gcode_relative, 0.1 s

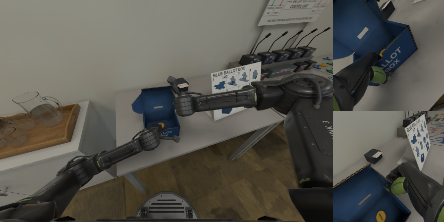R 547 -50 176, 49 44 -75, 64 -77 -3, 0, tips 16 38 124, 21 54 126, 4 50 125, -12 47 121, -27 49 109. L 427 44 16, 7 0 -100, -100 3 -7, 0, tips 16 -40 124, 21 -53 125, 4 -50 124, -12 -48 120, -27 -49 108. Base. Head 0 46. Camera 102 -1 573, 69 0 -72, 0 -100 0

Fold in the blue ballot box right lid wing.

T1 G91 G1 X-2.9 Y5.9 Z1.8 A-0.5 B-0.8 C-1.2 S3.1
T1 M100 (thumb) -0.9 -2.4 0.2
T1 M100 (index) -0.2 1.4 -0.7
T1 M100 (middle) -0.2 3.2 0.1
T1 M100 (ring) 0.0 2.0 0.0
T1 M100 (little) 0.0 3.0 0.0
